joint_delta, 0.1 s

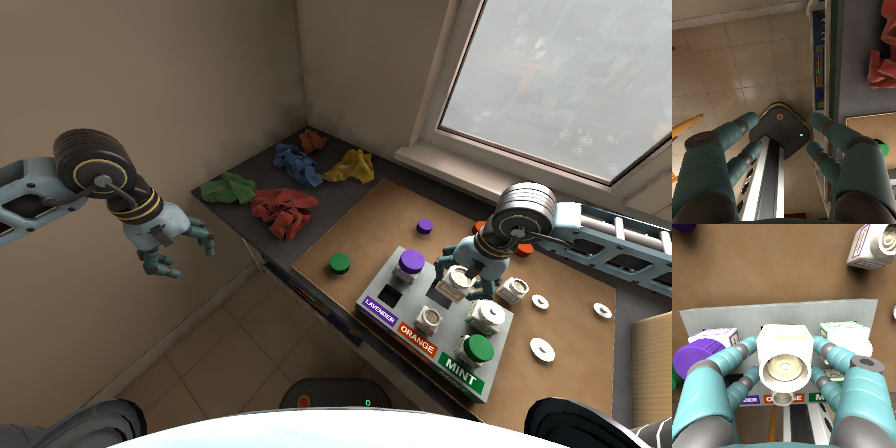R joints 76 80 -83 135 -97 87 7, 345 -271 121, 0 -1 -100, -67 -74 0, 50, tips 19 -32 131, 19 34 131, -19 34 131, -19 -32 131. L joints 84 81 -76 129 -86 96 1, 364 296 193, 0 0 -100, 68 -73 0, 51, tips 19 34 131, 19 -34 131, -19 -34 131, -19 34 131. Torso joints 639. Base. Head 0 51. Camera 129 0 583, 63 0 -78, 0 -100 0

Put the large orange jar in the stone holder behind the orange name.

R493480463502467471494485t500516496i500475494m500475494r500525494 L500501500501500499500501t500500500i500500500m500500500r500500500 B500500500
